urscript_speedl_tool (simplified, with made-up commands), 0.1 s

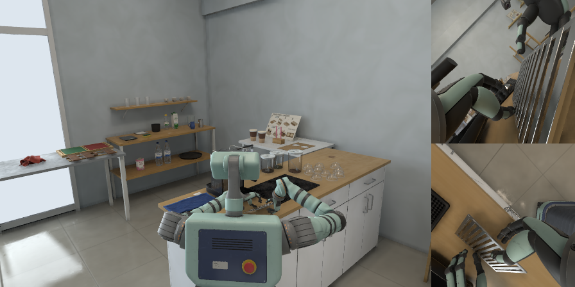R 265 727 1480, -52 40 75, 23 92 -33, 25, tips 13 21 104, 20 58 105, 5 58 105. L 218 756 1570, 54 79 30, -68 62 -39, 24, tips 12 -22 104, 20 -59 105, 6 -59 106. Base. Camera 784, -1 24 97, 100 3 0

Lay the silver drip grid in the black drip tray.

right: speedl(in_tool([0.000, 0.000, 0.000, 0.00, 0.00, 0.00]), a=5)
right: rq_move(176)
right: set_thumb([0.000, 0.000, 0.000])
right: set_index([0.000, 0.000, 0.000])
right: set_middle([0.000, 0.000, 0.000])
left: speedl(in_tool([0.000, 0.000, 0.000, 0.00, 0.00, 0.00]), a=5)
left: rq_move(137)
left: set_thumb([0.000, 0.000, 0.000])
left: set_index([0.000, 0.000, 0.000])
left: set_middle([0.000, 0.000, 0.000])
set_base([0.000, 0.000, 0.00])
